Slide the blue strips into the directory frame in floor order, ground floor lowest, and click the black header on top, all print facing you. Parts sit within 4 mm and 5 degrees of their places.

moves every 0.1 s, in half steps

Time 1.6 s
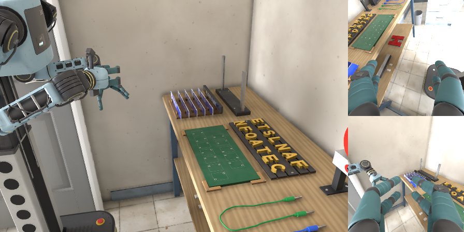C526 R440571481532517593595501468021t519483631i519520632m481520632r481480632e351586417 L419627550545568442413517453112t519566631i519434631m481434631r481566631e322587559

Rt500507498i500492497m500492497r500508497 L495510487
Rt500513495i500480492m500480492r500520492 L498502496502502501500
Rt500499500i500499500m500499500r500501500
L499500502
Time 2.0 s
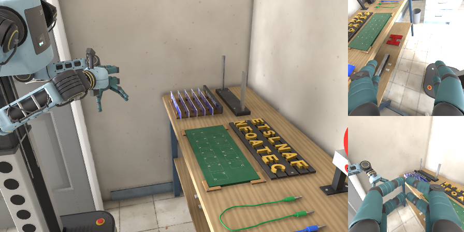C526 R440571482532517593595501468004t519489629i519509629m481510629r481491629e351586417 L419628549544569442413517454112t519566631i519434631m481434631r481566631e322587558

hold
hold
B501500501
B507499509
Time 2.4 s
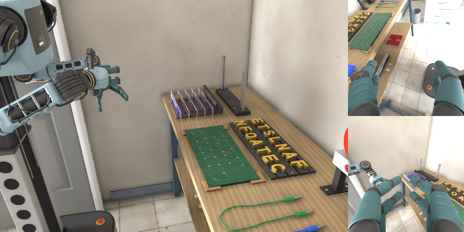C526 R440571482531517594595501468015t519484631i519516631m481516631r481484631e351586417 L419628549544569442413517454112t519566631i519434631m481434631r481566631e322587558

B517498524
B528496539
B537496552
B545495561
